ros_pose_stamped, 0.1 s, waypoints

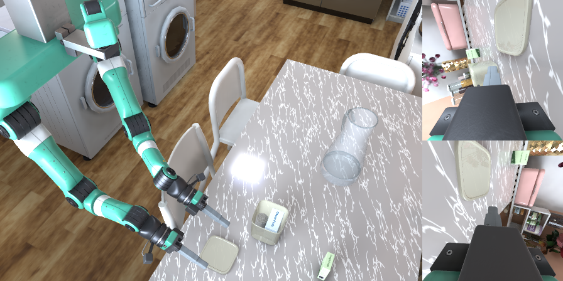R 610 -223 57, 90 1 -43, 43 -1 90, 0. L 612 -70 58, 90 -2 -43, -43 0 -90, 0. Base. Camera 826 -607 1115, -30 59 -75, 89 45 0
right_pose: {position: {x: 0.6103, y: -0.2232, z: 0.0568}, orientation: {x: 0.598, y: 0.597, z: 0.383, w: 0.374}}
right_gripper: {position: 0.0000}
left_pose: {position: {x: 0.6116, y: -0.0698, z: 0.0578}, orientation: {x: -0.592, y: 0.602, z: -0.384, w: 0.373}}
left_gripper: {position: 0.0000}
base: {forward: 0.0000, left: 0.0000, turn_left: 0.000}

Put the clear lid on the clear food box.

right_pose: {position: {x: 0.6103, y: -0.2232, z: 0.0306}, orientation: {x: 0.598, y: 0.597, z: 0.383, w: 0.374}}
left_pose: {position: {x: 0.6117, y: -0.0698, z: 0.0315}, orientation: {x: -0.592, y: 0.602, z: -0.384, w: 0.373}}
left_gripper: {position: 0.0004}
base: {forward: -0.0004, left: -0.0008, turn_left: 0.000}
